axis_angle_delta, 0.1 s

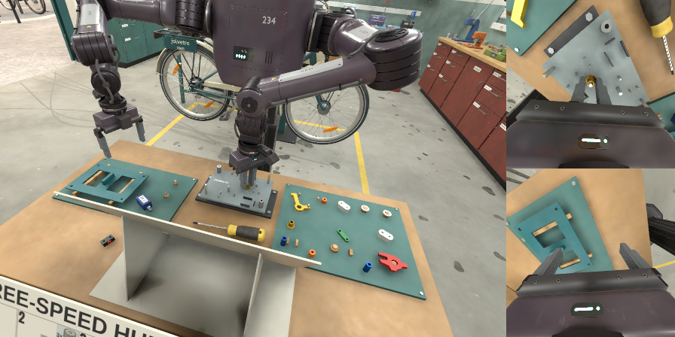R 350 -353 95, -1 0 -100, -94 34 1, 110. L 347 52 47, 0 0 -100, 76 -65 0, 19. Base. Camera 905 165 548, -78 -14 -61, -24 97 8

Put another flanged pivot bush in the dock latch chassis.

right position: 0.0 0.0 0.0
left position: 0.0 0.0 0.3
base: 0.0 0.0 0.0
